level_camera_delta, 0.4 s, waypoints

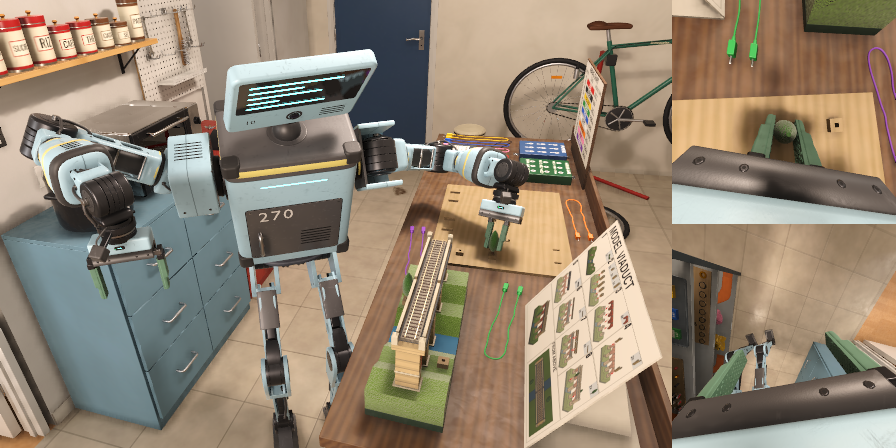R -435 573 813, 0 100 0, -98 0 -22, 110. L 408 736 1180, -26 87 -42, -84 0 54, 25. Base. Camera 788, -2 48 88, 100 5 0

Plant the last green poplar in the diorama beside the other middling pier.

R500500500 L491451480500501500475 B500500500
